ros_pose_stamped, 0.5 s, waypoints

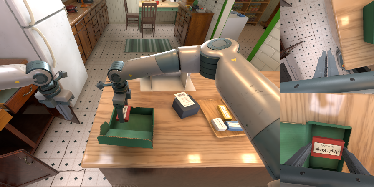R 545 121 113, 0 0 -100, 100 -3 0, 94. L 480 382 143, 0 0 -100, -3 -100 0, 4. Base. Camera 138 7 661, 71 5 -70, 7 -100 0
right_pose: {position: {x: 0.5453, y: 0.1213, z: 0.1128}, orientation: {x: -0.718, y: -0.696, z: -0.002, w: 0.001}}
right_gripper: {position: 0.0935}
left_pose: {position: {x: 0.4805, y: 0.3816, z: 0.1427}, orientation: {x: -1.000, y: 0.014, z: -0.001, w: 0.002}}
left_gripper: {position: 0.0040}
base: {forward: 0.0000, left: 0.0000, turn_left: 0.000}

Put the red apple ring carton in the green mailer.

right_pose: {position: {x: 0.5449, y: 0.1209, z: 0.0570}, orientation: {x: -0.714, y: -0.700, z: -0.001, w: 0.001}}
right_gripper: {position: 0.0918}
left_pose: {position: {x: 0.4804, y: 0.3831, z: 0.1421}, orientation: {x: -1.000, y: 0.013, z: -0.001, w: 0.001}}
left_gripper: {position: 0.0070}
